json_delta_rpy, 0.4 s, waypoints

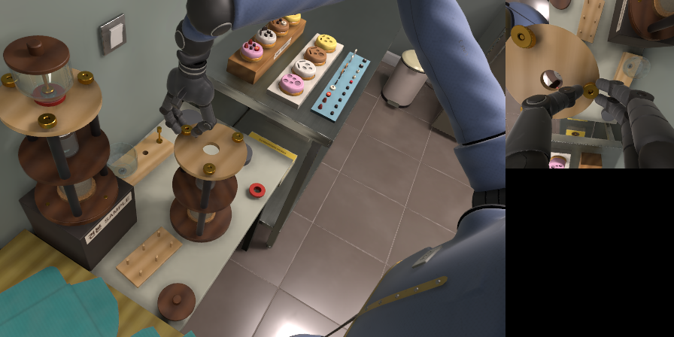R 771 17 1099, 1 0 -100, 95 30 1, 20, tips 0 -23 176, 15 20 178, -15 20 179. Camera 298 517 1816, 29 -56 -77, -75 -64 18

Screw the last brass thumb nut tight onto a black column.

{"arm": {"position": {"x": -0.8, "y": 0.1, "z": -0.7}, "rotation": {"roll": 0.0, "pitch": 0.1, "yaw": -11.4}, "grip": 0.03, "thumb": {"thumb_x": 0.0, "thumb_y": 2.6, "thumb_z": -1.1}, "index": {"index_x": 0.0, "index_y": -1.9, "index_z": -0.8}, "middle": {"middle_x": 0.0, "middle_y": -5.0, "middle_z": -1.4}}}
